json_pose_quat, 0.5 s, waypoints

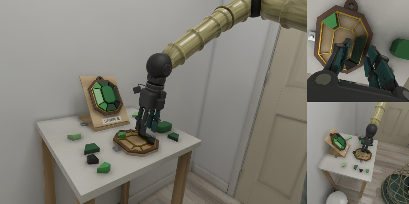R 646 -72 60, 14 0 -99, -2 -100 0, 41. Base. Camera 196 348 325, 69 -68 -26, -68 -73 11
{"arm": {"position": [0.646, -0.072, 0.060], "rotation": [0.001, 0.997, -0.012, 0.070], "gripper": 0.041}, "base": [0.000, 0.000, 0.000]}

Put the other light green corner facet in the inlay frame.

{"arm": {"position": [0.611, 0.022, 0.074], "rotation": [0.051, 0.947, -0.255, 0.187], "gripper": 0.043}}
